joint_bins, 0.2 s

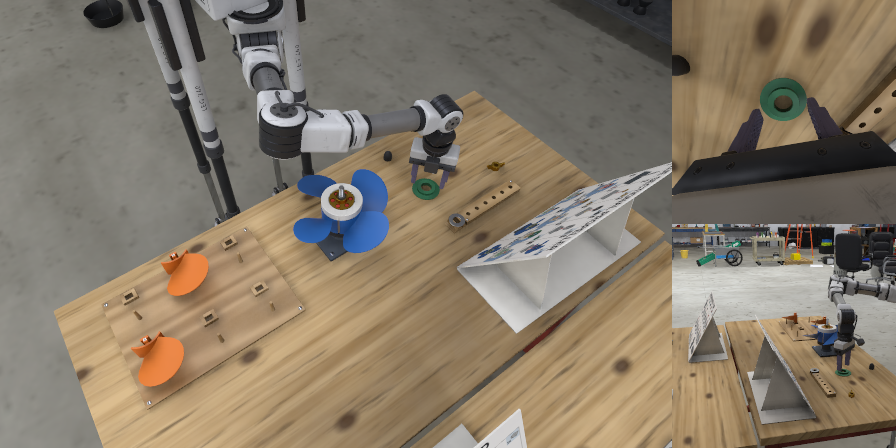R joints 27 99 -99 108 -84 79 -49, 669 214 39, 0 0 -100, 77 64 0, 62. Torso joints 639. Base. Camera 1177 -411 952, -48 32 -82, 57 82 -1

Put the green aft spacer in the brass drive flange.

128 127 127 128 127 127 128 144 128 128 128 128
